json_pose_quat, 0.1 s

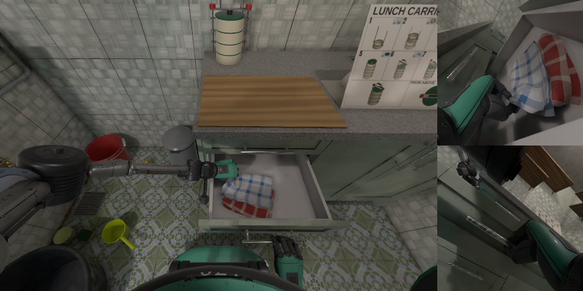R 215 -197 644, 84 0 -54, 54 0 84, 0, tips 15 45 122, 21 52 126, 4 46 123, -13 48 123, -28 59 110. L 457 -58 653, 33 -21 -92, -7 97 -25, 0, tips 16 -38 123, 16 -54 124, 6 -45 62, -10 -43 56, -22 -42 51. Base. Head 0 45. Camera 134 0 1289, 61 0 -79, 0 -100 0
{"right": {"position": [0.215, -0.197, 0.644], "rotation": [0.339, 0.620, 0.619, 0.342], "gripper": 0.000, "thumb": [0.015, 0.045, 0.122], "index": [0.021, 0.052, 0.126], "middle": [0.004, 0.046, 0.123], "ring": [-0.013, 0.048, 0.123], "little": [-0.028, 0.059, 0.110]}, "left": {"position": [0.457, -0.058, 0.653], "rotation": [0.161, -0.056, 0.978, -0.118], "gripper": 0.000, "thumb": [0.016, -0.038, 0.123], "index": [0.016, -0.054, 0.124], "middle": [0.006, -0.045, 0.062], "ring": [-0.010, -0.043, 0.056], "little": [-0.022, -0.042, 0.051]}, "base": [0.000, 0.000, 0.000], "head": [0.000, 0.786]}

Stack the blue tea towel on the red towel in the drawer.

{"right": {"position": [0.215, -0.199, 0.645], "rotation": [0.341, 0.621, 0.617, 0.343], "thumb": [0.017, 0.073, 0.107], "index": [0.019, 0.027, 0.113], "middle": [0.005, 0.043, 0.121], "ring": [-0.012, 0.047, 0.122], "little": [-0.027, 0.057, 0.109]}, "left": {"position": [0.456, -0.056, 0.651], "rotation": [0.156, -0.051, 0.980, -0.114], "thumb": [0.017, -0.049, 0.119], "index": [0.018, -0.044, 0.120], "middle": [0.006, -0.044, 0.063], "ring": [-0.010, -0.044, 0.055]}}
